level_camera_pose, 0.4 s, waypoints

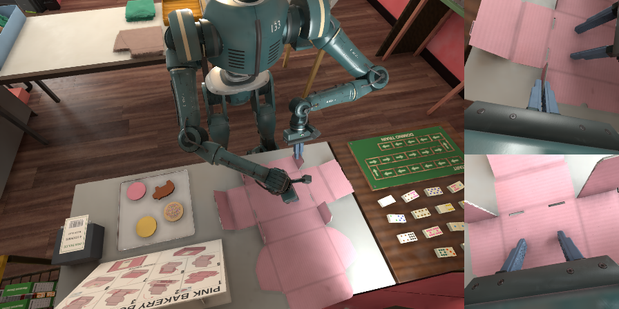R 226 812 295, 47 87 13, 28 0 -96, 60. L 261 774 435, 13 88 -46, -96 0 -27, 4. Base. Camera 831, -1 87 49, 100 1 0
R556703324547587513528500404060 L565694359513588454404500473004 B500500500

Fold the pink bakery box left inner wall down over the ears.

R556705324546588513528499404060 L566692356511592461404500473001
